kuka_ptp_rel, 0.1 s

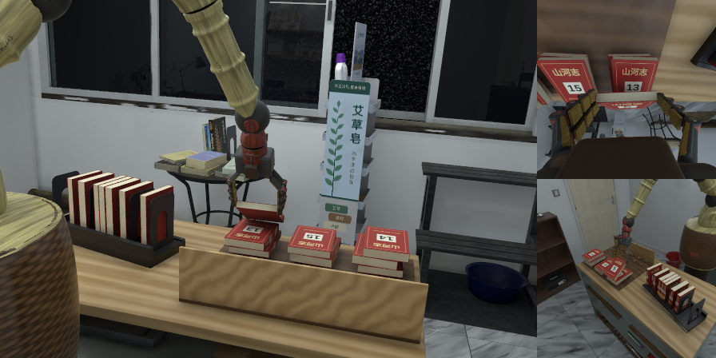R joints 37 42 15 91 49 19 99, 643 -376 157, 41 0 -91, 1 100 0, 112. Torso joints 404. Base. Camera -595 -602 588, 95 15 -27, 17 -98 5

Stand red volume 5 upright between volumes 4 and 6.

PTP_REL {A1 -0.98, A2 1.54, A3 -2.81, A4 -1.24, A5 -9.91, A6 3.40, A7 10.50}
GRIP(102.8)
